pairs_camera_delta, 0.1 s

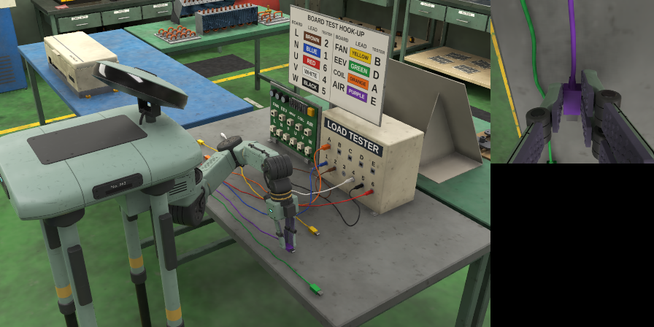R 126 240 1631, 12 93 34, 84 -28 47, 16. Base. Camera 1900, -2 -87 -49

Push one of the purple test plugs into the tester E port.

position x=+18 y=-44 z=-5 rotation rx=-0.2 ry=-7.1 rz=-4.0 grip=-16 | base forward=+0 left=+0 turn_left=+0.0
